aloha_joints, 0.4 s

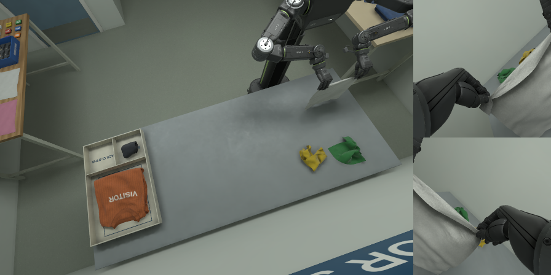R joints 79 56 -96 134 16 -71 86, 495 -135 245, 36 5 -93, 92 14 36, 0, tips 13 40 104, 19 45 106, 3 40 104, -10 38 102, -23 40 92. L joints 93 39 -111 132 19 -81 103, 488 74 246, 37 -4 -93, -93 8 -37, 0, tips 11 -35 104, 18 -41 105, 3 -40 106, -10 -38 102, -23 -40 92. Torso joints 796. Base. Camera 945 -894 1187, -35 3 -93, 28 96 -7
[1.619, 0.682, -1.933, 2.310, 0.324, -1.418, 1.803, 0.00, 0.011, -0.035, 0.104, 0.018, -0.041, 0.105, 0.003, -0.040, 0.106, -0.010, -0.038, 0.102, -0.023, -0.040, 0.092, 1.385, 0.975, -1.684, 2.345, 0.280, -1.233, 1.493, 0.00, 0.013, 0.040, 0.104, 0.019, 0.045, 0.106, 0.003, 0.040, 0.104, -0.010, 0.038, 0.102, -0.023, 0.040, 0.092, 0.796, 0.000, 0.000, 0.000]

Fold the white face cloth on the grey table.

[1.841, 0.627, -2.132, 2.388, 0.324, -1.412, 1.983, 0.00, 0.020, -0.076, 0.075, 0.014, -0.017, 0.091, 0.005, -0.025, 0.097, -0.010, -0.038, 0.102, -0.023, -0.040, 0.092, 1.390, 1.015, -1.675, 2.424, 0.225, -1.252, 1.508, 0.00, 0.020, 0.079, 0.074, 0.015, 0.017, 0.091, 0.005, 0.029, 0.097, -0.010, 0.038, 0.102, -0.023, 0.040, 0.092, 0.796, 0.000, 0.000, 0.000]
